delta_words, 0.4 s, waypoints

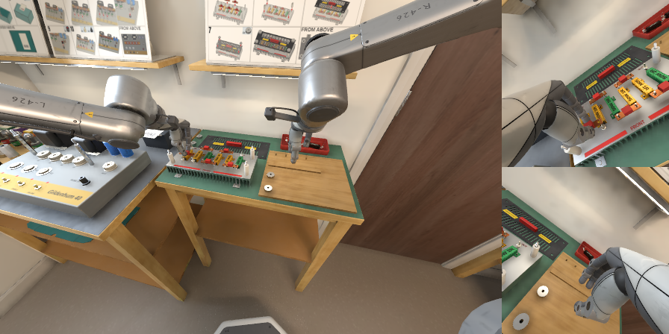R 129 298 406, 0 100 0, 23 0 97, 32, tips 15 27 134, 26 75 135, 7 75 135, -11 44 71. L -221 328 467, 0 100 0, -20 0 -98, 0, tips 17 -40 134, 17 -64 135, 7 -48 68, -11 -47 60. Base. Head -5 41. Camera 421, 0 65 76, 100 0 0

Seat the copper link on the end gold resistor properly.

R right 0 tipaway 0 open 1t500500500i500500500m500501500r500500500 L left 3 down 6 ccw 1 open 1t501490496i502509497m500500500r500500500 B500500500
